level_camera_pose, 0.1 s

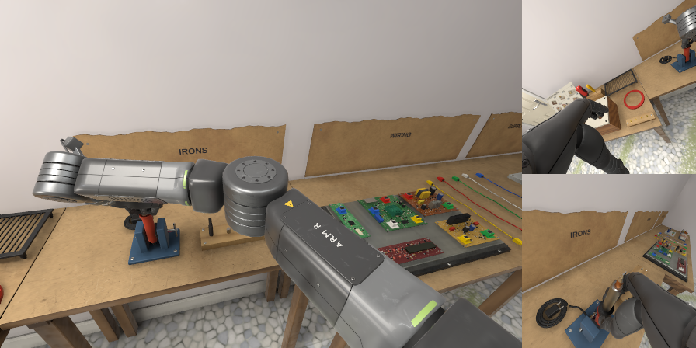R -268 402 447, -22 93 30, 79 -1 61, 23, tips 15 27 124, 24 65 125, 6 65 126, -10 42 56, -22 42 51. L -528 168 -40, 0 100 0, 51 0 -86, 96, tips 15 12 123, 21 -106 124, 4 -106 125, -13 -107 122, -28 -104 102. Base. Head -31 28. Camera 560, 3 54 84, 100 -5 0
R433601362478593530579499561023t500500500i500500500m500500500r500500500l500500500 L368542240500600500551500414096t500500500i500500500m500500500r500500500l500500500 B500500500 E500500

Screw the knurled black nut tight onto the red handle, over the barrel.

R433600362471593524563500578024t499499500i500501500m500501500r499500500l501499501
